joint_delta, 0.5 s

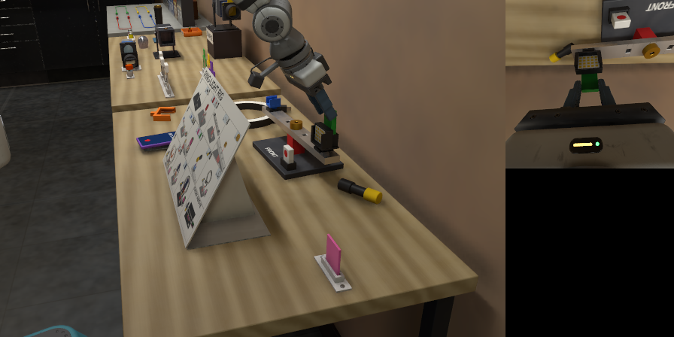R joints 18 52 87 20 10 -27, 749 -207 881, 51 -10 -86, 17 99 -1, 32. Torso joints 543. Base. Camera 150 -961 1220, 44 78 -44, 87 -50 -2

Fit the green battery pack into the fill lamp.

R499525487500499501468 T499 B500500500
